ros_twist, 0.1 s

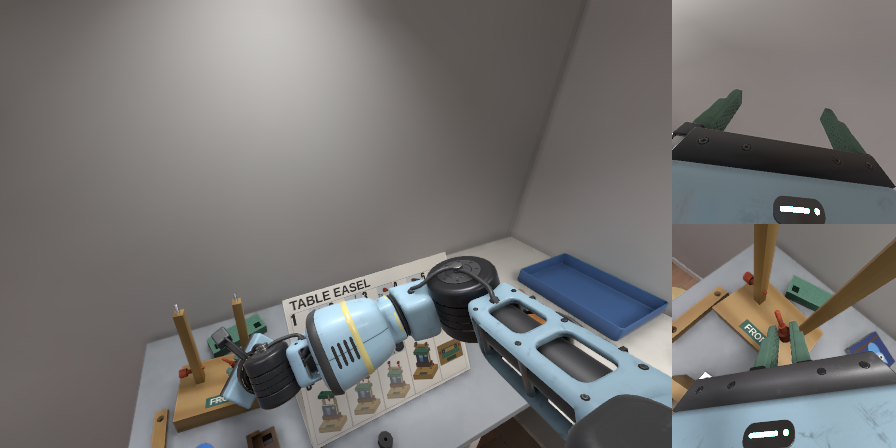R 554 -6 125, 71 28 -64, 63 -66 41, 16. L 699 308 776, 99 -16 -2, 14 93 -33, 110. Base. Camera 118 -37 656, 81 -36 -46, -41 -91 0

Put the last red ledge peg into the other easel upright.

right_twist: {linear: {x: -0.010, y: -0.105, z: -0.018}, angular: {x: -1.20, y: 0.03, z: 0.08}}
right_gripper: {position: 0.000}
left_twist: {linear: {x: 0.000, y: 0.000, z: 0.000}, angular: {x: 0.00, y: 0.00, z: 0.00}}
left_gripper: {position: 0.110}
cmd_vel: {linear: {x: 0.000, y: 0.000}, angular: {z: 0.00}}
